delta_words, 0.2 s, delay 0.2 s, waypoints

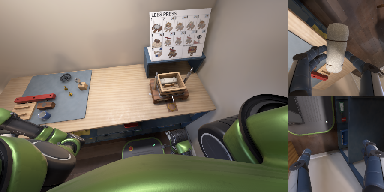R 198 822 63, -4 97 24, -15 -25 96, 126, tips 0 -75 146, 12 74 147, -12 74 147. L -666 511 49, -21 97 -8, -62 -20 -76, 44, tips 0 30 145, 12 -31 146, -12 -31 147. Base. Head -9 60. Camera 1526, 0 87 50, 100 0 0

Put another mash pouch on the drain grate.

R right 1 tipaway 0t500500500i500500500m500500500 L right 102 up 19 away 61 tipnear 4 cw 20 tipleft 3 close 15t500480494i500518496m500518496 B500500501
